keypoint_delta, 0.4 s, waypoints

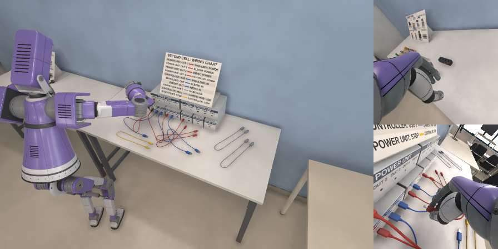R -286 988 1196, 7 99 9, 89 -3 -45, 8, tips 15 36 124, 24 59 125, 6 59 125, -10 43 56. L -1028 920 1301, 7 100 7, 54 2 -84, 25, tips 15 -27 124, 24 -67 125, 7 -67 125, -10 -40 66. Base. Camera 1113, -2 69 72, 100 3 0

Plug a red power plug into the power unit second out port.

R500496504508499498494499505t503520492i497491496m499490495r500500500 L500500500503500497498500504t500500500i499500500m500500500r500500499 B500500500
